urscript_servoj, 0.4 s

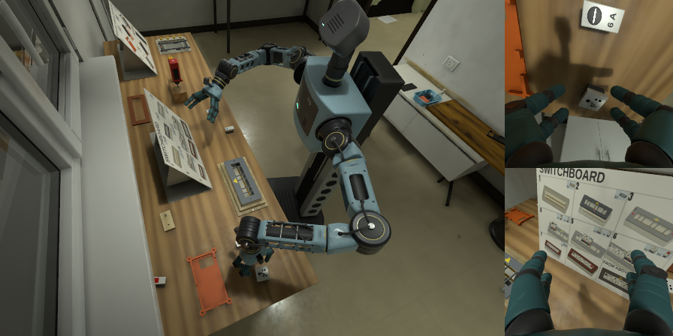R joints 32 63 -37 123 68 -43 92, 521 -139 199, 59 60 -53, 71 -70 0, 112, tips 19 -66 131, 19 66 131, -19 66 131, -19 -66 131. L joints 45 91 -62 108 79 -84 49, 353 482 65, -13 16 -98, -87 -49 4, 58, tips 19 35 120, 19 -39 124, -19 -37 122, -19 39 124. Torso joints 637. Base. Camera 462 680 933, -15 -56 -81, -99 13 9
servoj([0.5607, 1.1072, -0.6435, 2.1546, 1.1946, -0.7456, 1.6068]) # right
rq_move(0) # right
set_thumb([0.019, -0.066, 0.131]) # right
set_index([0.019, 0.066, 0.131]) # right
set_middle([-0.019, 0.066, 0.131]) # right
set_ring([-0.019, -0.066, 0.131]) # right
servoj([0.7768, 1.5823, -1.0735, 1.8874, 1.3708, -1.4655, 0.8552]) # left
rq_move(123) # left
set_thumb([0.019, 0.035, 0.120]) # left
set_index([0.019, -0.039, 0.124]) # left
set_middle([-0.019, -0.037, 0.122]) # left
set_ring([-0.019, 0.039, 0.124]) # left
set_torso([0.637])
set_base([0.000, 0.000, 0.0000])

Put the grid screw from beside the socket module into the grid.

set_middle([-0.019, 0.065, 0.132]) # right
set_ring([-0.019, -0.065, 0.132]) # right
servoj([0.7489, 1.7012, -1.1022, 1.9370, 1.4526, -1.3033, 0.4595]) # left
rq_move(188) # left
set_thumb([0.019, 0.024, 0.109]) # left
set_index([0.019, -0.022, 0.109]) # left
set_middle([-0.019, -0.021, 0.108]) # left
set_ring([-0.019, 0.021, 0.109]) # left
set_base([0.000, 0.000, -0.0001])
